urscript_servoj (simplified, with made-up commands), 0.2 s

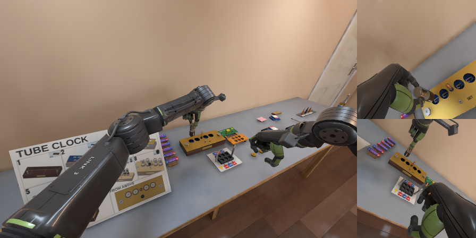R joints 90 59 -74 113 81 -72 25, 480 -198 977, -1 -1 -100, 86 51 -1, 17, tips 17 24 106, 17 70 108, 6 44 74, -10 41 66, -22 39 60. L joints 92 2 -80 47 48 -90 76, 676 63 953, 0 0 -100, -83 -56 0, 12, tips 15 -28 124, 15 -67 125, 7 -45 63, -10 -43 56, -22 -42 51. Torso joints 335. Base. Camera 111 16 1327, 84 18 -52, 21 -98 0
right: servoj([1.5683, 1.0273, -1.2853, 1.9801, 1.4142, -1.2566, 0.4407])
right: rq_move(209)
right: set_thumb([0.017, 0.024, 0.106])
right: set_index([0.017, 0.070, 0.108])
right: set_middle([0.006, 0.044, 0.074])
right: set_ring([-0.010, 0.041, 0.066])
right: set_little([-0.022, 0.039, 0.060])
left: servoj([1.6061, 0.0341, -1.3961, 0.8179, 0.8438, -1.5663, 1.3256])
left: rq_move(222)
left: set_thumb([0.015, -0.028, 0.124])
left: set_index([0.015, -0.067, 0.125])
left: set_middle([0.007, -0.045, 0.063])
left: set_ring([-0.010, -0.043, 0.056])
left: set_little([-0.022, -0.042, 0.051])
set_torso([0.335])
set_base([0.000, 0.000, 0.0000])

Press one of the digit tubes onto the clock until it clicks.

right: servoj([1.5682, 1.0283, -1.2851, 1.9811, 1.4147, -1.2561, 0.4407])
right: rq_move(208)
right: set_thumb([0.017, 0.024, 0.107])
right: set_middle([0.006, 0.044, 0.073])
right: set_little([-0.021, 0.039, 0.060])
left: servoj([1.5616, 0.0443, -1.4037, 0.8423, 0.8161, -1.5396, 1.3570])
left: rq_move(255)
left: set_thumb([0.016, -0.038, 0.121])
left: set_index([0.016, -0.056, 0.123])
left: set_ring([-0.011, -0.042, 0.056])
set_base([0.000, 0.000, 0.0001])
